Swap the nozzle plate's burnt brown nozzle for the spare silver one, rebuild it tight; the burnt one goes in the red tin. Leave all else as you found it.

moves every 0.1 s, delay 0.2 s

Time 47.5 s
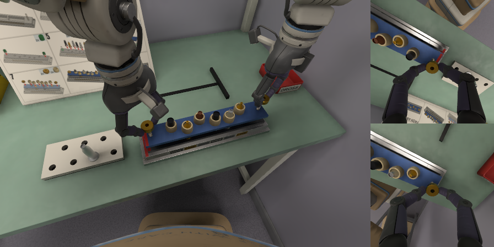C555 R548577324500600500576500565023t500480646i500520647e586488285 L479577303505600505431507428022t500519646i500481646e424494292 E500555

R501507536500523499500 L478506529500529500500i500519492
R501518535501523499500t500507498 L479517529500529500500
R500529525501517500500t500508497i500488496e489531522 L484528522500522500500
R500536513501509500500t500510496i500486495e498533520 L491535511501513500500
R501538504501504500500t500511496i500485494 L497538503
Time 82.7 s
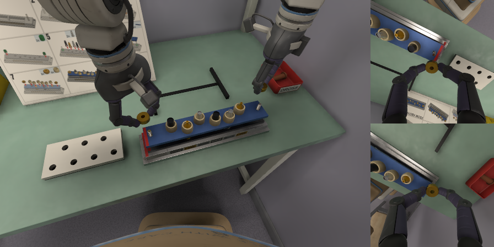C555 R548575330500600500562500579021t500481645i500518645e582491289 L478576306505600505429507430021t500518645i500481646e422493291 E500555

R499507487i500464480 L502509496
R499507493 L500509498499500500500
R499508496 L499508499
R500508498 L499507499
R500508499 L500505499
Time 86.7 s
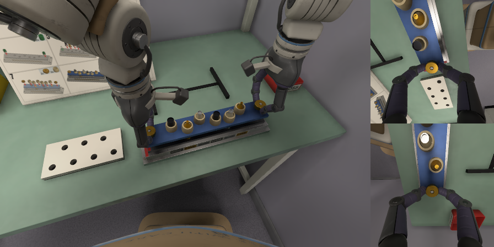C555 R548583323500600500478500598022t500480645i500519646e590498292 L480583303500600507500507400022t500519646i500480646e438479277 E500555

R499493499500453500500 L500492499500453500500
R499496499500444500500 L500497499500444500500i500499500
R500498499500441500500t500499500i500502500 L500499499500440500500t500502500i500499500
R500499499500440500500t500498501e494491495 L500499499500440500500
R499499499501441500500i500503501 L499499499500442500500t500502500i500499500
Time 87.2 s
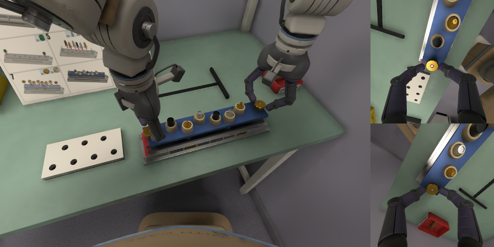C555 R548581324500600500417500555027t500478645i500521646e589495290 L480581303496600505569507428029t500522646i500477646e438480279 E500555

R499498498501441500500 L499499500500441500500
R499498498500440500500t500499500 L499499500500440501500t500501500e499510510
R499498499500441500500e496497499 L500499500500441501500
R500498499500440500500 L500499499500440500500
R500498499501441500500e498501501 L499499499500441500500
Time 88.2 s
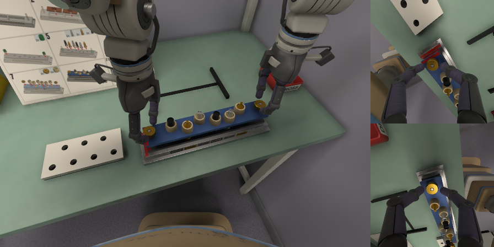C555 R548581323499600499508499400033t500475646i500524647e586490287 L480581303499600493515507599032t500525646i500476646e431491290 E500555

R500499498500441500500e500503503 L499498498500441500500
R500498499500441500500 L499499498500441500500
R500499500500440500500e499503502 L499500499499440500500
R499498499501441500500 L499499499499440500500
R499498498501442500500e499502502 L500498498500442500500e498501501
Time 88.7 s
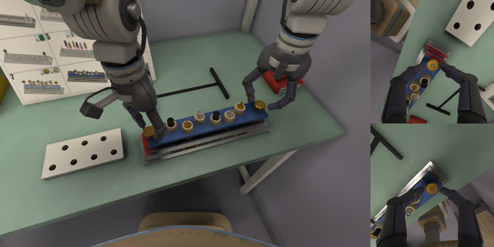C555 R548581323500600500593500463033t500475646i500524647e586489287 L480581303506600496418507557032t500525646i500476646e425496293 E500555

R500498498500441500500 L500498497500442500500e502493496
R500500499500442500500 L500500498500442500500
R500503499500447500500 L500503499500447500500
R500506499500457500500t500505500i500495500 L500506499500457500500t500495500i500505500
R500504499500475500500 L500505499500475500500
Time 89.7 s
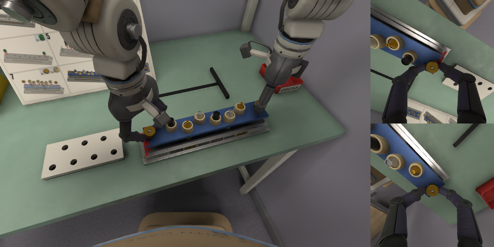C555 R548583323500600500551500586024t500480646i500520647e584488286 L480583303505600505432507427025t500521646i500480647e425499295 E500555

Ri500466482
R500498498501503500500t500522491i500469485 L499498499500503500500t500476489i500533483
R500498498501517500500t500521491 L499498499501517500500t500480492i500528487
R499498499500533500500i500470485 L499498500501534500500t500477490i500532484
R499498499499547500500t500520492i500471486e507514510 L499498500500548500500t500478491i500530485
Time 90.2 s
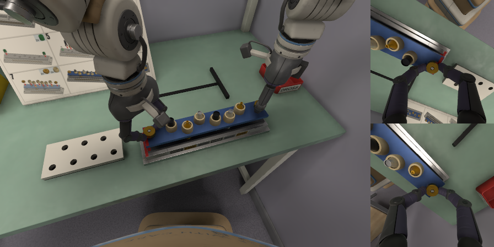C555 R548583323500600500555500584021t500481645i500519646e584488286 L480583303505600504428506430021t500520645i500482646e425498294 E500555

R500498499500555500500t500519492 L500498499500554500500i500531484
R500499499500560500500i500472487 L500498500500559500500t500476489i500534482e499495497
R500499498500559500500t500519492 L500498500500559500500
R500498499500559500500t500518493i500474488 L500498500500560500500t500477490i500533483
R500498499500559500500e500505504 L500499499500559500500e508493496
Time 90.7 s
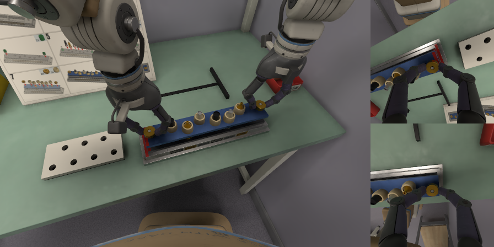C555 R548583323500600500600500503021t500481645i500518646e588494289 L480583303507600499402507519021t500519645i500482646e424497294 E500555

R500499499500560500500i500475489 L500499499500560500500t500478490i500532484
R500499498500559500500t500517493 L500498499500559500500
R500499499500559500500i500476489e499505503 L501498499500559500500t500479491i500530485e514491493
R500499499500559500500e497500501 L501499499500559499500
R500498498500559500500e497498500 L501498499500559499500
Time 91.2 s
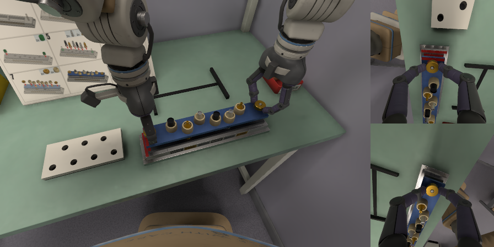C555 R548583323499600500547500412021t500481646i500518646e590498291 L480583303501600493474507596021t500519645i500482646e429493291 E500555

R500499499499560500500 L501498499500560500500
R500499499499558500500e497500501 L501499499501559500500
R500498498500558500500 L501498498501558500500
R500498498500560500500e499501501 L500498498500560500500
R500499498500560500500e498500500 L500499498500560500500t500481492i500530486
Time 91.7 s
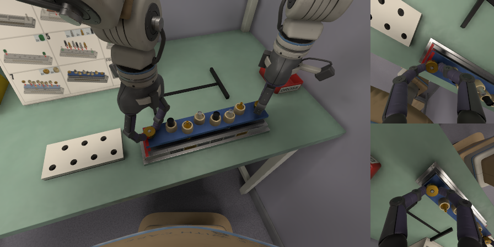C555 R548583323500600500442500418021t500481645i500519646e590497291 L480583303495600496575507566021t500519645i500481646e436487287 E500555

R500499498500559500500 L500498498500559499500
R500498498500559500500e499500501 L500498498500559500500i500529486e506490489
R500498498500559500500 L500499499500558500500
R500499498500559500500e498499500 L499498498500559500500
R500499499500559501500 L499498498500559500500
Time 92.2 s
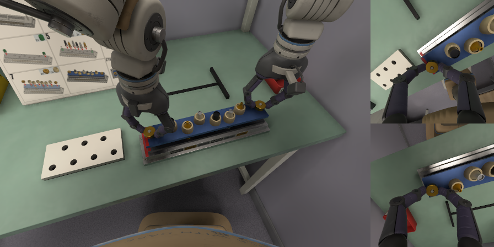C555 R548583323500600500401500517021t500481645i500519646e590498291 L480583303493600503592507462021t500519645i500481646e441482280 E500555

R500498498500557500500e500504502 L499499499500557500500e495498498
R500498498500551500500t500518493i500474489e498499500 L500498499500551500500
R499498499500542500500t500513495i500479492 L500498499500542500500t500486495i500522491
R500498499500526500500t500504499i500493498e499500500 L500499499500526500500t500495499i500508498
R500498499500508500500t500499500i500501500 L500498499500508500500t500501500i500499500
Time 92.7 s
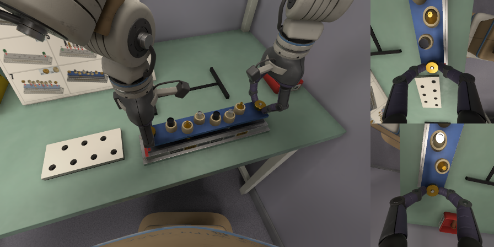C555 R548583323500600500464500593021t500481645i500519646e590498291 L480583303499600507514507401021t500519645i500481646e439479277 E500555

R500494499500486500500t500497500i500503500 L500494499500486499500t500503500i500497500
R500491499500467500500t500496500i500503500 L500491499500467499500t500503499i500497499
R499493498500453500500e496490495 L500493499500452500500
R499496498500444500500i500502500e495490495 L500497499500444500500t500501500i500498500
R499498499500441500500t500499500e495492496 L500499499500441500500t500501501i500498501
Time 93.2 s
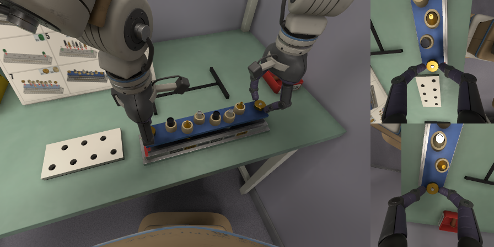C555 R548581323500600500448500585028t500477646i500522647e589496290 L480581303498600507531507405028t500523645i500478646e438478276 E500555

R499499499500441500500t500499500 L499499499500440500500t500501501
R500499499500441500500i500501500 L499499500500441500500t500501500
R500499499500439500500t500499500e494492496 L499499500500440500500t500501500
R499499499500440500500 L500499499500440500500
R499498499501441500500e497498499 L499499499500441500500
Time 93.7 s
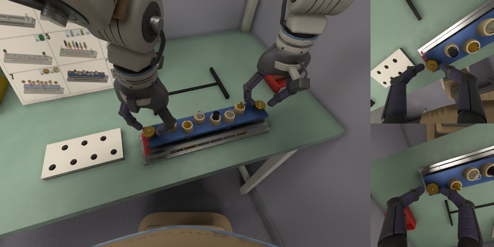C555 R548581323500600500400500492032t500476646i500524647e587492288 L480581303494600501599506486032t500524646i500476647e438482281 E500555

R499498499501440500500e500502501 L499499499500440500500
R499498499500440500500 L499499499500440500500
R500498498500441500500e498501502 L499499499500441500500
R499498499501440500500e500503502 L499499499499440500500
R499499499501441500500 L499499499499441500500
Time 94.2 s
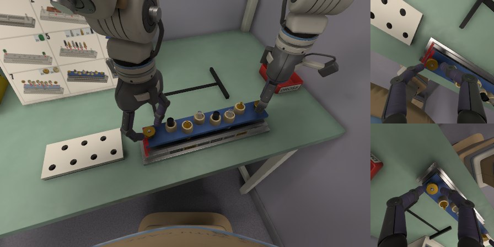C555 R548581323500600500463500407033t500475646i500524647e586489287 L480581303497600495556506582032t500525646i500476647e434488287 E500555

R500499499500442499500e498501502 L499499499500442501500e489510507
R500498498500441499500 L499499499500441501500
R500499498500441500500e500502502 L499499499500441500500
R499499499500440500500 L499499498500440500500
R499499499500440500500e500502502 L499499498500440500500e491507504
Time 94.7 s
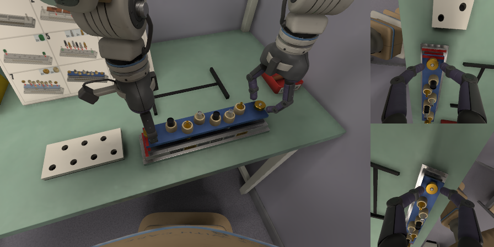C555 R548581323500600500567500426033t500475646i500524647e586489287 L480581303503600494451507587032t500525646i500476647e428494292 E500555

R500498499501441500500 L499499498500441500500
R500499499500441500500e500502502 L500499498500441500500
R500499499500440500500 L500499498500440500500e500499499
R500500499500441500500e500503502 L500500498500441500500e502495497
R500502498500448500500 L500503498500448500500
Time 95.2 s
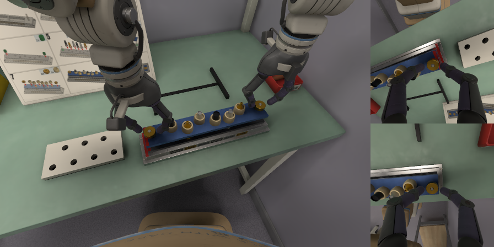C555 R548581323500600500596500528033t500475646i500524647e586490287 L480581303507600500400507494032t500525646i500476647e423498294 E500555

R500506499500458500500t500505500i500495500 L499506499500458500500t500495500i500506500
R499505499500475500500 L499505499500475500500
R499501499500489500500i500495500 L499501498500489500500
Rt500503499i500494498 L500499498t500497499i500505498
Rt500515494i500478490 Lt500489496i500518493
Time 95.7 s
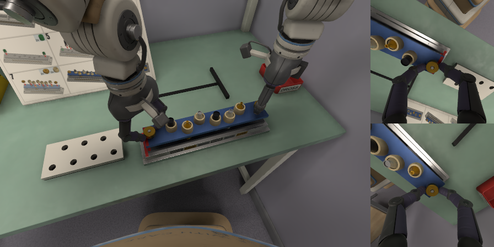C555 R548583323500600500552500586026t500479646i500521647e585490287 L480583303504600505431507428025t500521646i500480647e425498295 E500555

Rt500525488i500464480 Lt500482492i500529486
Rt500527486i500462478 Lt500481492
R500498498500503500500t500529486i500460477 L500498499500503499500t500480492i500530486
R500498498500517500500t500529485i500460476 L500498499500517499500t500480491i500530485
R500498499500533500500i500459475 L499498499500534500500t500479491e497497498
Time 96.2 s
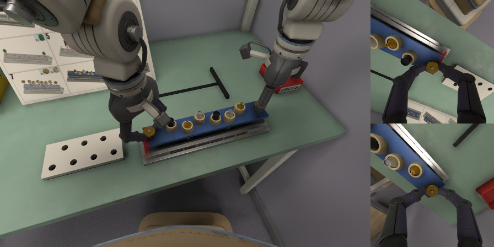C555 R548583323500600500551500586021t500481645i500518645e585490287 L480583303504600505431507428021t500519645i500482646e425498295 E500555

R500498499500547500500i500459476 L499498499501547500500i500529486
R500498499500556500500 L500498499501556500500
R500498499500558500500t500528486i500460477 L500498500500558500500t500480492e501495497
R500498499500559500500 L500498500500559500500
R500498499500559500500t500527487i500461478 L500498500500559500500
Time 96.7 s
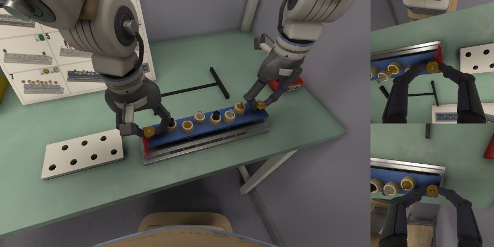C555 R548583323500600500597501526020t500481645i500518645e588493289 L480583303507600500400507497021t500519645i500482646e424497294 E500555

R500498499500560500500 L500499499500560500500t500481492i500528487
R500498498500560500500e500506504 L500498499500560500500e511491495
R500498498500559499500t500526487i500463479 L501498499500559500500t500482493i500527488
R500498498500559500500e498501501 L501498499500559500500i500526488
R500498499500560500500t500525488i500464480 L501498499500560499500t500483493
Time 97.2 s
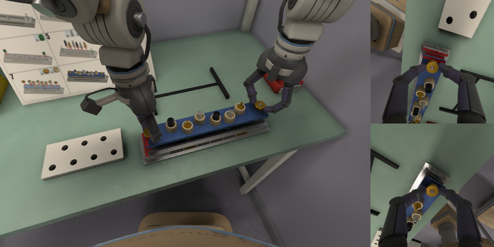C555 R548583323500600500566500425020t500481645i500518645e590497291 L480583303503600494452507588021t500519645i500482646e427494292 E500555

R500498498500561500500e497499500 L501498499501561499500i500525489e515489491
R500498498500559500500 L501499499501559500500t500484494
R500498498500559500500e498500501 L501498498500559500500
R500498499500559500500e498498500 L501498498500559500500
R500498498500559500500 L500499498500560500500t500485494i500524489
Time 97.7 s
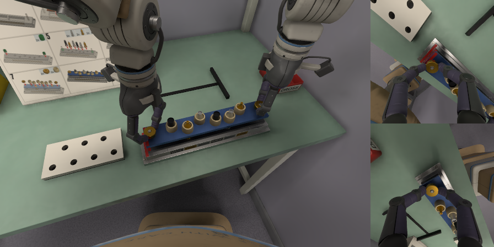C555 R548583323500600500461500408020t500481645i500518645e590498291 L480583303496600494558507581021t500519645i500481646e435488287 E500555

R500498498500560500500e499500500 L500498498500560500500i500523490
R500498498500560501500 L500498498500559500500t500486495i500522491
R500498498500559500500e499500500 L500499498500559499500e505491489
R500498498500560500500e497499500 L500499498500560500500
R500498498500560500500e498500501 L499498498500560500500t500487495i500522491
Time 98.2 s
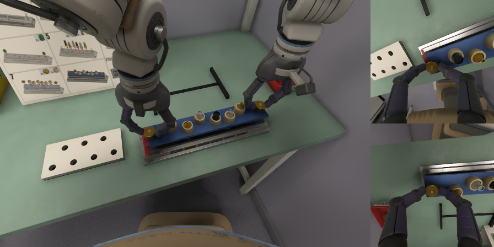C555 R548583323500600500400500494020t500481645i500518645e590498291 L480583303493600501598507484021t500519645i500481646e440483281 E500555

R500498498500560501500e499500501 L499498498500560500500i500521491
R500498498500558501500 L499499499500557500500e492500501
R500498498500551500500i500465481 L499499499500551500500
R500498499499542500500t500519492i500472487 L499498499500542500500t500491497i500516494
R499498499500525500500t500506498i500490497e498500501 L500498499500525500500t500497499i500505499
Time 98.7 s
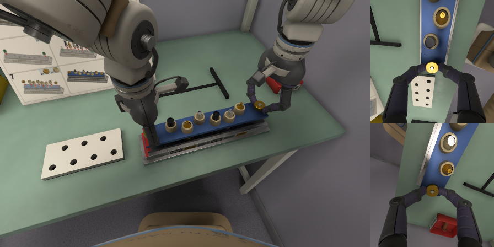C555 R548583323500600500450499586021t500481645i500519646e590498292 L480583303498600507530507405021t500519645i500481646e440479277 E500555

R499497498500508500500t500499500i500501500e496493498 L500498499500508500500t500501500i500499500
R500494498500486500500t500497500i500503500e495489495 L500494499500486500500t500503500i500497500
R500491499500467500500e495488494 L500491499500467500500t500504500i500496500
R499492499500453500500e496492496 L500493499500453500500
R499496499500445500500 L500497499500445500500t500501500i500497500
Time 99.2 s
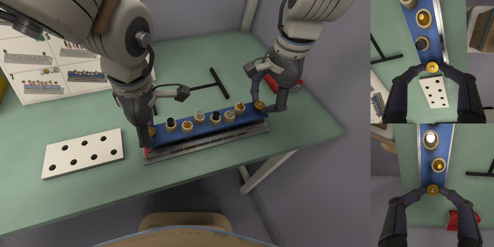C555 R548582323500600500463500593027t500479645i500522646e590497291 L480582303499600507515507401027t500522646i500479647e439478277 E500555

R500499499500442500500t500499500i500502500 L499499499500442500500
R500499499500441500500t500498501 L499499499500441500500t500501500
R499498499500440500500t500498501i500502501 L500499499500440500500t500501500
R499498498501442500500t500498501e493491495 L500499500501442500500e499509509
R499498498501442500500t500499500 L499499499501442500500
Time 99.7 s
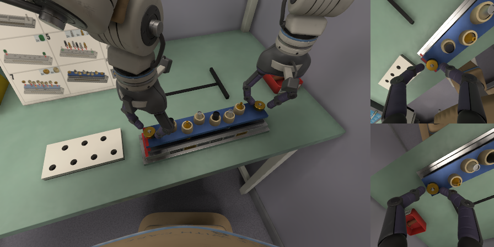C555 R548581323500600500401500513030t500477646i500523646e588493289 L480581303494600502593507465032t500524646i500476647e439482281 E500555

R499498498500440500500 L499499499500441500500
R500499499500442500500e498502502 L499499500500442500500
R500499500501441500500 L499499500500441500500
R499499499501441500500e499503503 L499499499500441500500
R499498498500441499500 L499499498500441500500
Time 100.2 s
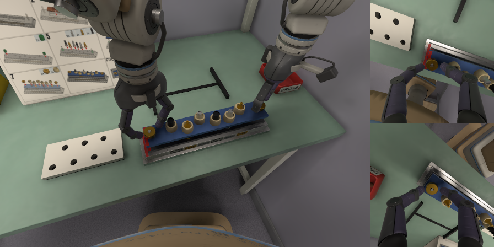C555 R548581323499600500444499417032t500475646i500524647e586490287 L480581303495600496573507568033t500525646i500476647e436487286 E500555

R499498499500441499500e498501502 L499499499500441500500e489510508
R499498499500440500500 L498499499500440500500
R500499499500441500500e500502501 L498499499499441500500
R500499499501441500500 L499499498499441500500
R500499499501440500500e500502502 L500499498500440500500e491508505
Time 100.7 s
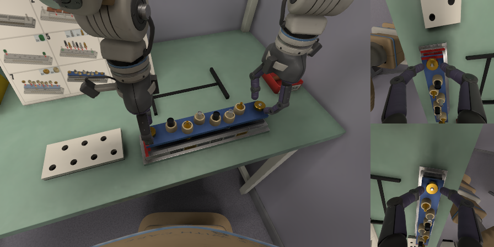C555 R548581323500600500549500413032t500475646i500524647e586490287 L480581303502600494472507596033t500525646i500476647e429493291 E500555

R500498498500440500500 L499499498500440500500
R500499498500441500500e499502502 L499499498500441500500
R499499499500441500500 L499499498500441500500
R499499499500441500500e499503502 L500499499500441500500e501500500
R500499499500443500500 L500500498500443500500e504495497
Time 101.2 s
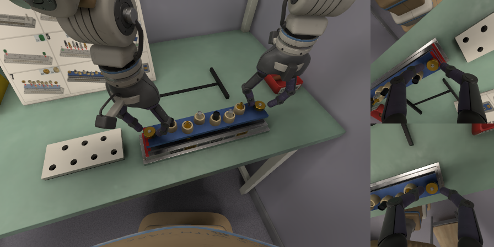C555 R548581323500600500600500507032t500475646i500524647e586490287 L480581303507600499401507515033t500525646i500476647e423497294 E500555

R500503499500448500500 L500503498500448500500
R500506499501457500500t500505500i500494500 L500506498500457500500t500495500i500506500
R499504499501474500500 L500505499500474500500
R500500499500490500500 L500501499500490500500
Rt500505498i500491497 L500499499500497499500t500497499i500505498
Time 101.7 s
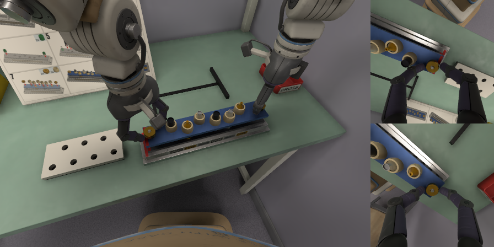C555 R548583323500600500555500584028t500478646i500522647e585489287 L480583303505600505428507431028t500523646i500478647e425498294 E500555

Rt500516493i500475488 Lt500487495i500519492
R499499498500500500500t500525488i500464480 Lt500479491i500531485
Rt500522490i500468483 Lt500477489i500533483
R499498498500503500500t500523490i500466482 L499498499500503500500t500476489i500534482
R500498499500517500500i500465482 L499498499500517500500i500533482e499496498
